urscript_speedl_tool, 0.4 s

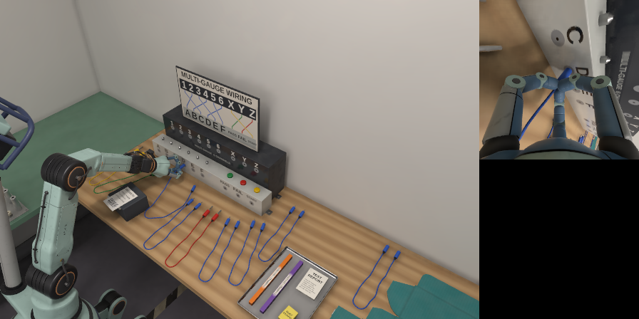R -297 1141 1287, 60 60 53, 79 -56 -24, 1, tips 0 -9 132, 5 3 129, -9 5 133. Base. Camera 1186, -2 65 76, 100 3 0

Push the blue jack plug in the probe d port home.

speedl(in_tool([0.001, 0.000, 0.003, 0.00, 0.00, 0.00]), a=5)
rq_move(255)
set_thumb([0.000, 0.000, 0.000])
set_index([-0.002, -0.002, -0.001])
set_middle([0.000, 0.000, 0.000])
set_base([0.000, 0.000, 0.000])
